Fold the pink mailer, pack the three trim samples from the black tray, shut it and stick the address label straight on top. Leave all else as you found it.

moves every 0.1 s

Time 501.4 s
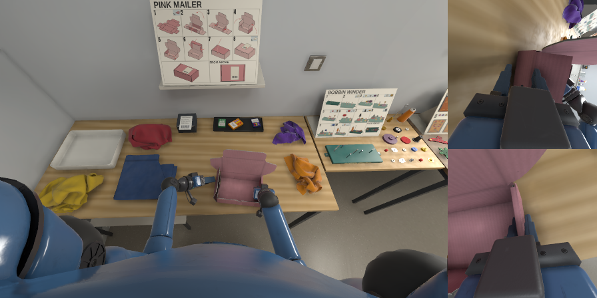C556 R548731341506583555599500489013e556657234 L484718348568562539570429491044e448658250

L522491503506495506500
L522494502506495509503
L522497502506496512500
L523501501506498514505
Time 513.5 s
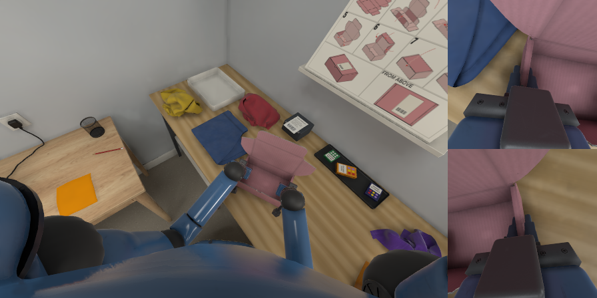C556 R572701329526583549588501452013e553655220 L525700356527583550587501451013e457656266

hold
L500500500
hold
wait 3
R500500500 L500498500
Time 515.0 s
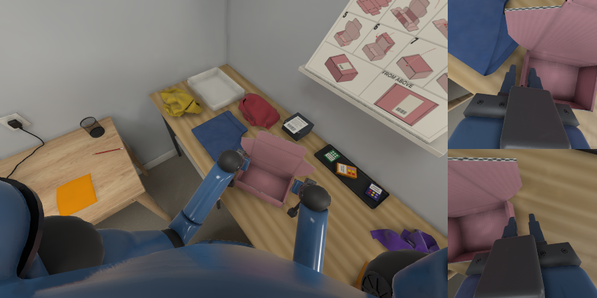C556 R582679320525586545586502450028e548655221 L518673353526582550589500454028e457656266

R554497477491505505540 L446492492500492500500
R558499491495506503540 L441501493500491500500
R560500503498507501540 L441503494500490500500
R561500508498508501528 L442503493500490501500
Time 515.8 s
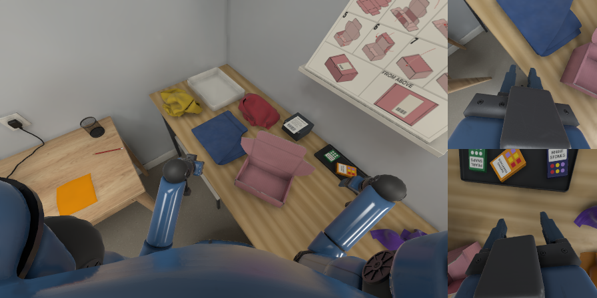C556 R633678319524592530575502434073e565657254 L468672347513582556598499479028e444657243

R560499509495508503500 L443503493500491501500
R561498509495508503500 L455503494500492500500
R560500509495507503500 L469502496500494500500
R557507508496507503500 L482501498500497501500
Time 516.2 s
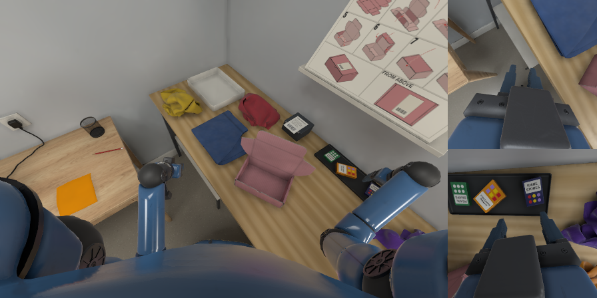C556 R659678323521596521567501426073e586649267 L449673344507582557599499489028e448656237

R550516507497506502500 L491500499
R530522504498504501500
R510523502 L499500500500499500500
R501516500
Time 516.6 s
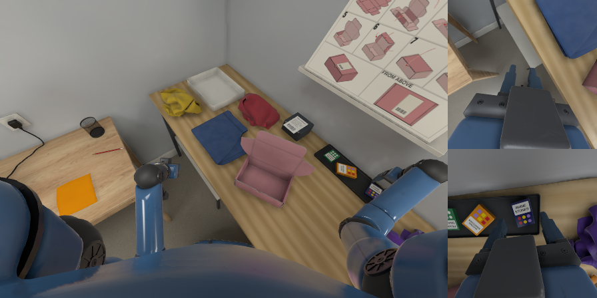C556 R672686325519597516563500422073e595643272 L446673344505582557600500491028e448656237

R499507500500500499500
R499503500
hold
hold
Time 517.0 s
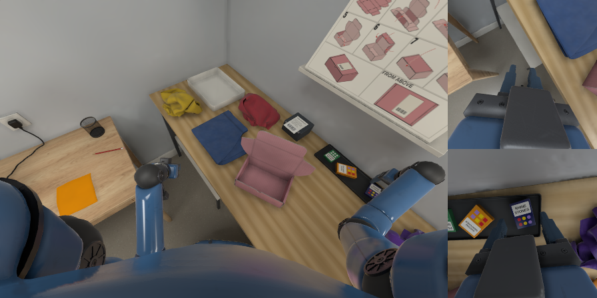C556 R673688326520597516563500422073e595643272 L447673344505582557600500491028e448656237

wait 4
R500499500
hold
hold
hold
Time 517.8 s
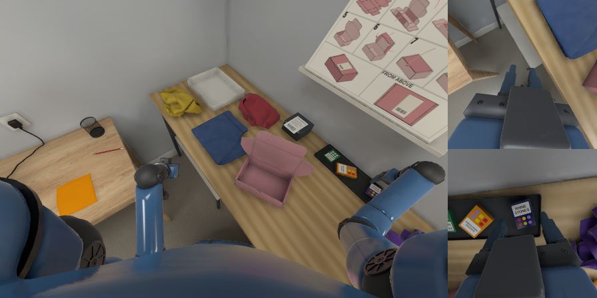C556 R673688326520597516563500422073e595643272 L447673344505582557600500491028e448656237

R501512501500495500489
R502524502500491500500
R501527501500493500500
R501524500
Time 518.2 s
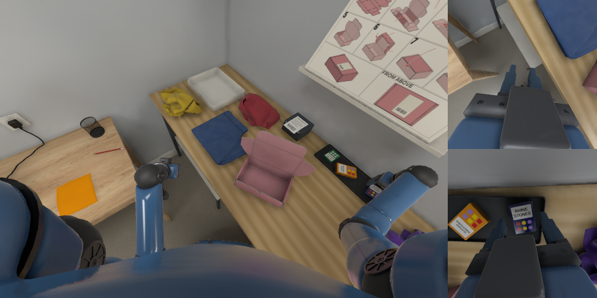C556 R673696326518597518570500428073e596643272 L447673344505582557600500491028e448656237

R500517500
R500510500
R500505499
R500501499
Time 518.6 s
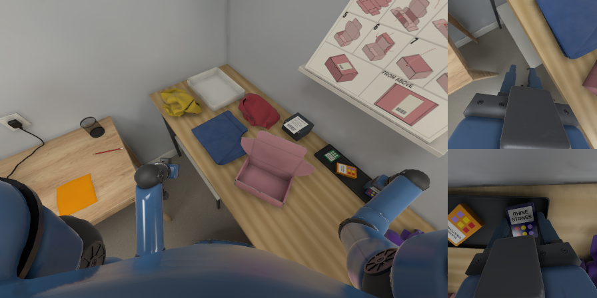C556 R673702326519597518570500428062e596643272 L447673344505582557600500491028e448656237

hold
R500499500500500500460
R500500500500500500460
R500500500500500500460
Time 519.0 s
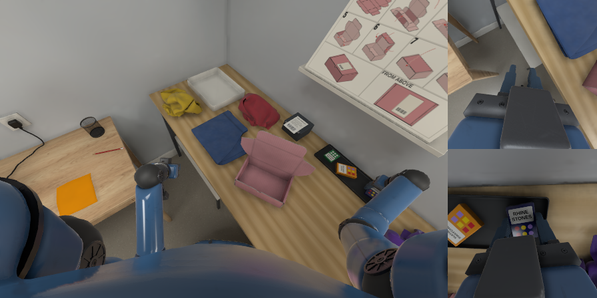C556 R673702326519597518570500428055e596643272 L447673344505582557600500491028e448656237

R500500500500500500460
R500500500500500500490
R500500500500500500490
R500500500500500500490
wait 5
R500490500
R499478499
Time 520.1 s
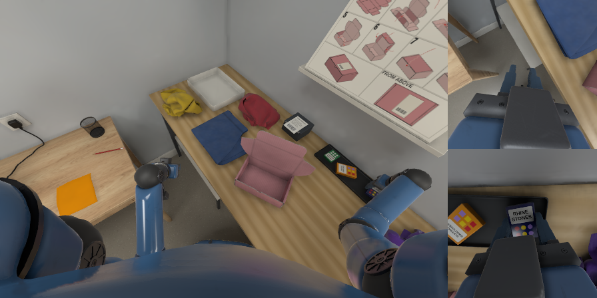C556 R673699326519597518570500428054e595643271 L447673344505582557600500491028e448656237

R495460495503499498500
R488449491505499497500
R468459489505498497500
R449476489505496497500
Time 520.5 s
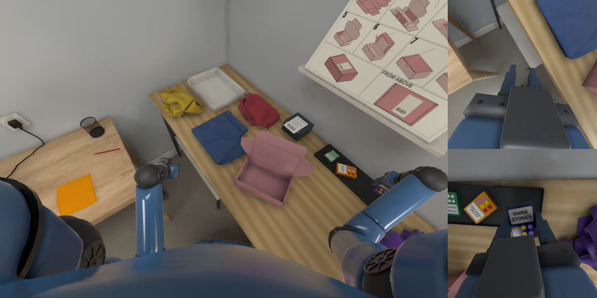C556 R666682323522595524571501430054e589648267 L446673344505582557600500491028e448656237

R439490490504495498500
R436496492503495498500
R435499493502495498500 L500500500
R436499492502494498500
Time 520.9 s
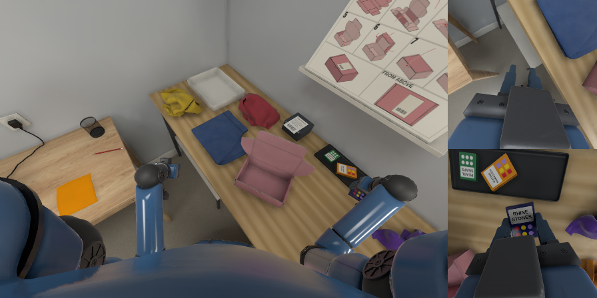C556 R636679318524592530577501436054e568656255 L447673344505582557600500491028e448656237

R436499492503494499500
R436498492503494499500
R435498492502495499500
R435499494502495499500
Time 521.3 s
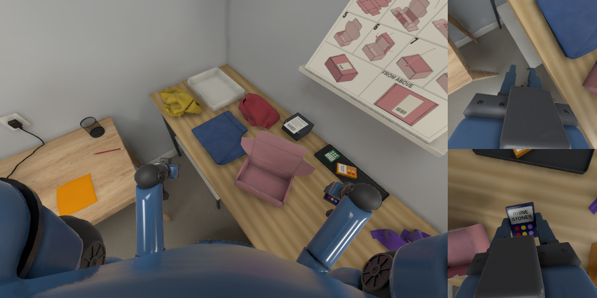C556 R608678315524590535581501442054e550658239 L447673344505582557600500491028e448656237

R436499499502495499500
R436500505502495499500
R437501514500496500500
R439501522499497501500
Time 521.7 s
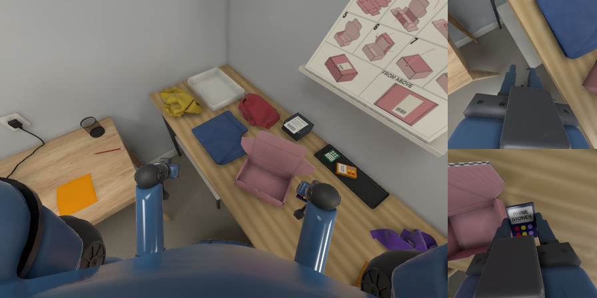C556 R581678319524590538585500447054e548655224 L447673344505582557600500491028e448656237

R441502529497497502500
R442502532496497503500
R442502533496498503500
R442502532497498503500
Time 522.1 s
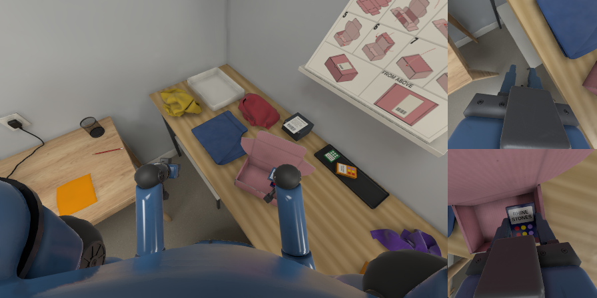C556 R556679332520592534586499449054e555658237 L447673344505582557600500491028e448656237

R442505532496498503500
R446511530495498504500
R462530523493499505500
R480547515492499505500
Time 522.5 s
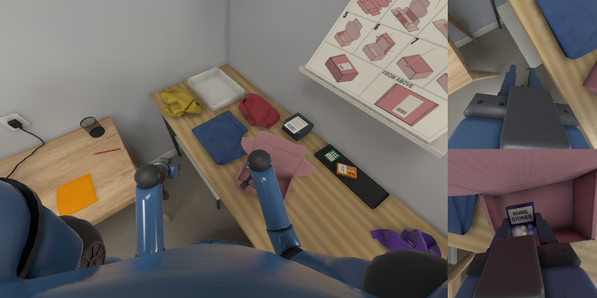C556 R538686342516595527587499451054e551657255 L447673344505582557600500491028e448656237

R492545507
R498533502499500502500
R499521500500500501500
R499512499500500500510
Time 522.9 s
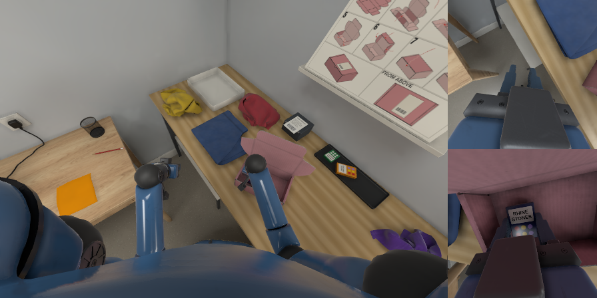C556 R536701344513597522587500451054e551657255 L447673344505582557600500491028e448656237

R499505500500500500509
hold
hold
hold
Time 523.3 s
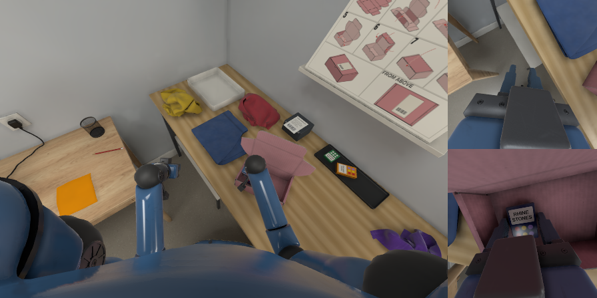C556 R535702344513597522587500451063e551657255 L447673344505582557600500491028e448656237

hold
hold
hold
R500486500
R501471499500499500500
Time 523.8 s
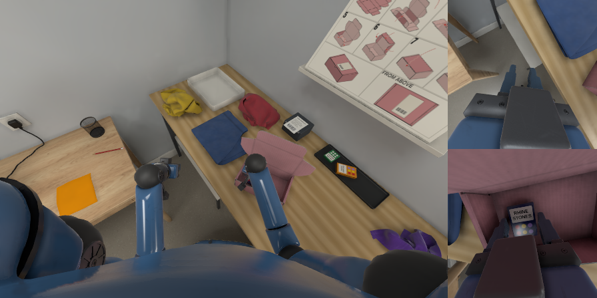C556 R535698344513597523587500451063e551657255 L447673344505582557600500491028e448656237

R504456498499496499500
R510448494498493497500
R520459488497485495500
R529476482495478493500
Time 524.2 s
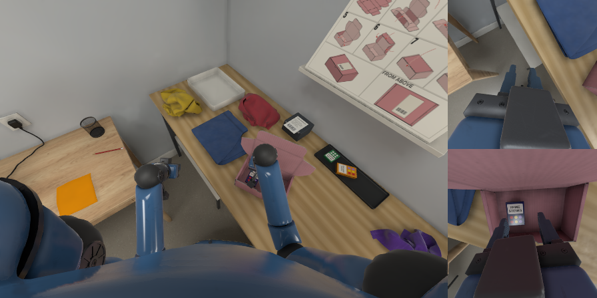C556 R542680340514597522594494467063e551657258 L447673344505582557600500491028e448656237

R534490480494475491500
R535497480494474490500
R534500479494474491500
R533500479495475491500
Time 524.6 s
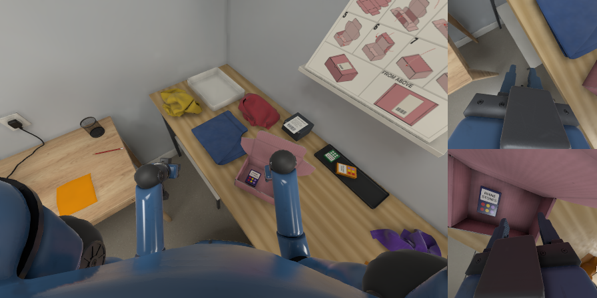C556 R555678332518596520598482502063e553658250 L447673344505582557600500491028e448656237

R534500480495475491500
R534500480494475491500
R533500481494475490500
R533500481495474490500
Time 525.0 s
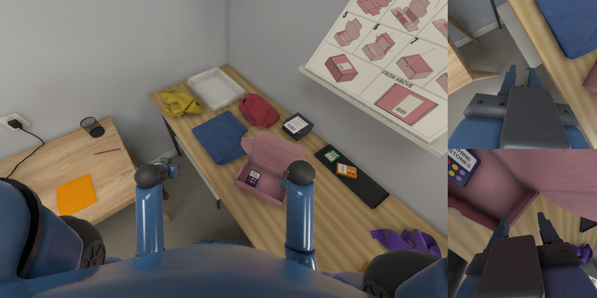C556 R569678324523595520587471540063e554658240 L447673344505582557600500491028e448656237

R534500480495474491500
R534500480494475491500
R534500481494475491500
R536500483494474491513
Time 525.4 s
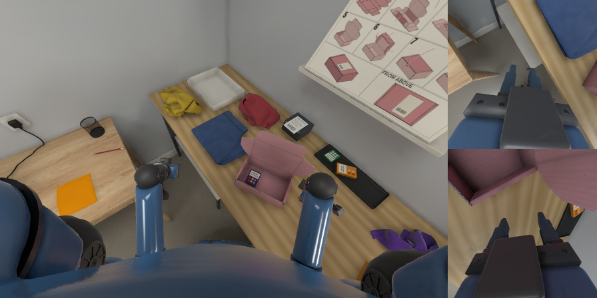C556 R586678314527594522557466575063e551657232 L447673344505582557600500491028e448656237

R542499490494475492500
R549500500492478493500
R552500516491486495500
R552499529491494498500
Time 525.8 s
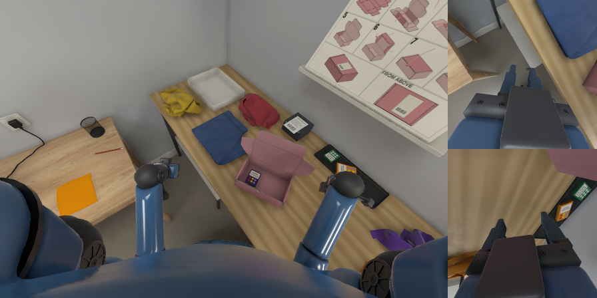C556 R607678317528594519531472591076e552658241 L447673344505582557600500491028e448656237

R551498537491499500500
R550498539491500501500
R549498539492501501500
R548497538492501501500
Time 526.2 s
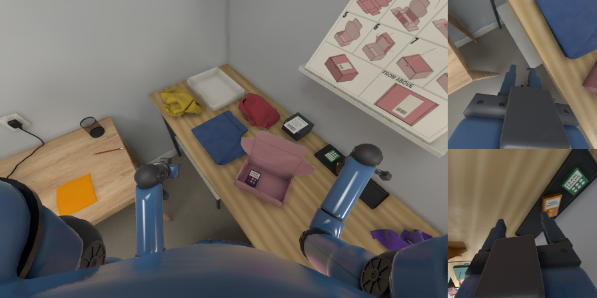C556 R629678333526596506532485594076e569654266 L447673344505582557600500491028e448656237

R548497539492500501500
R548498538492500500500
R543504535493500500500
R538511531494500501500
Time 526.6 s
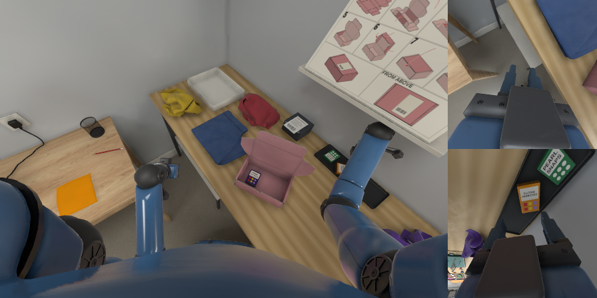C556 R647679347525597496531496595076e586641287 L447673344505582557600500491028e448656237

R527517522496500500500
R512522510
R501519502
R499510501
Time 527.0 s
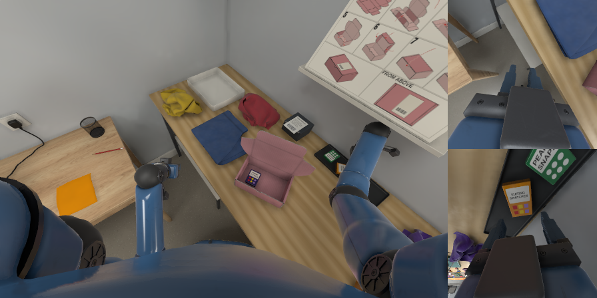C556 R654687352524597492531500595076e591634293 L447673344505582557600500491028e448656237

R499504501
hold
hold
hold
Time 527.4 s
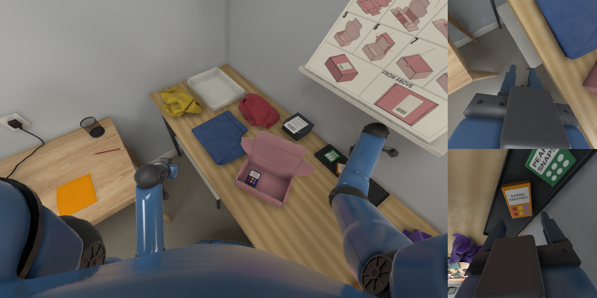C556 R654688353525597492531500595076e591634293 L447673344505582557600500491028e448656237

R499502500500501500497
R496512500500502500500
R494523500500502500500
R495526500500502500500
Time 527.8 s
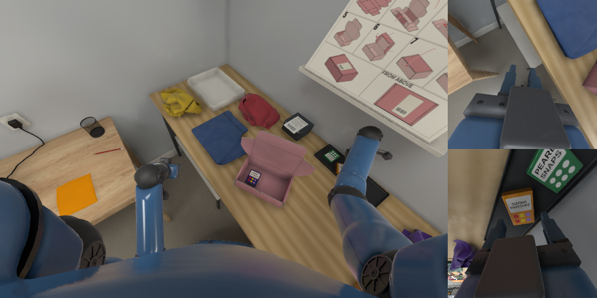C556 R653694353525597491533500594076e591634294 L447673344505582557600500491028e448656237

R498524501
R500517501
R500510500
R500504500
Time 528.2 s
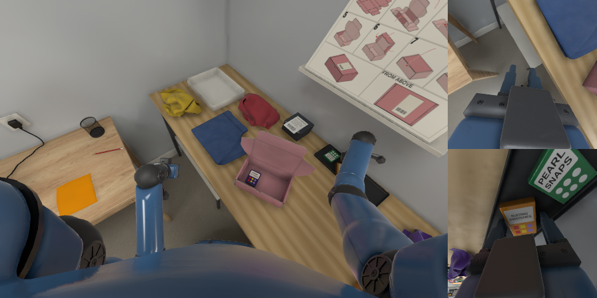C556 R652702353524597491534500594073e591634294 L447673344505582557600500491028e448656237

hold
hold
R499500499500500500460
R499500499500500500460
R500500500500500500460
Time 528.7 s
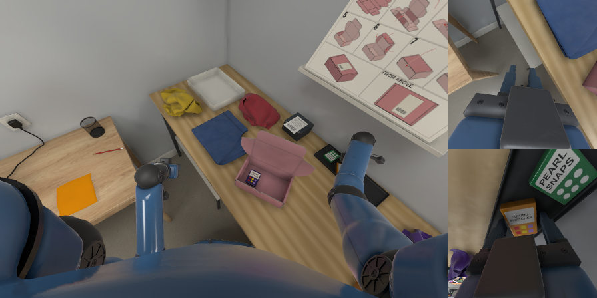C556 R652702353525597491534500594073e591634294 L447673344505582557600500491028e448656237

R500499500500500500460
R500500500500500500490
R500500500500500500490
R500500500500500500490
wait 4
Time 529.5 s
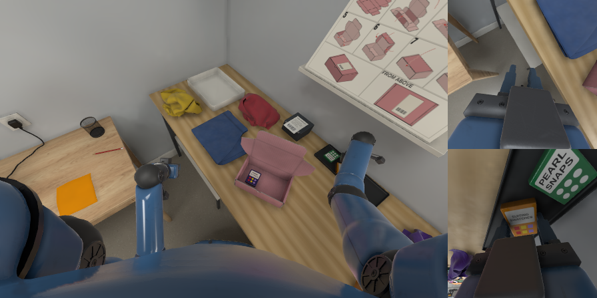C556 R652702353525597491534500594057e591634294 L447673344505582557600500491028e448656237

R500490500
R500478499
R496463495502499499500
R492453489504498498500
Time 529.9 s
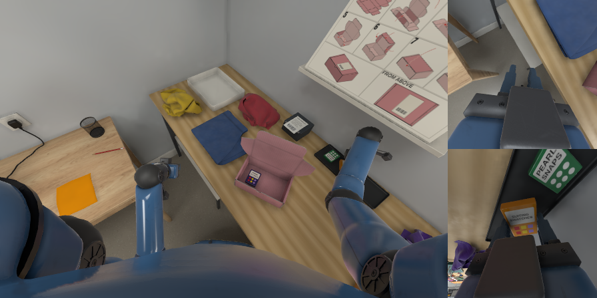C556 R651693352525596493534498594057e589636291 L446673344505582557600500491028e448656236

R482460481504492496500
R471475474503483495500
R463487469501478495500
R458494466501475495500
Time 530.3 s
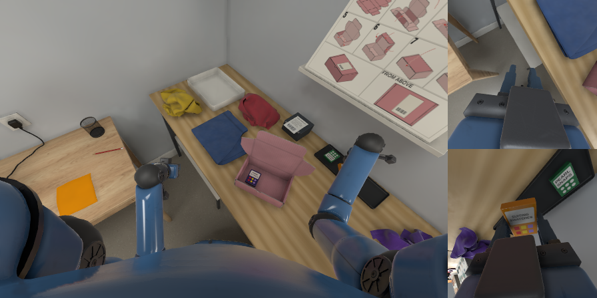C556 R640680342532595504512491599057e577649277 L447673344505582557600500491028e448656237

R455498465500472495500
R454498465500471495500
R454498465500471495500
R454499465501472495500
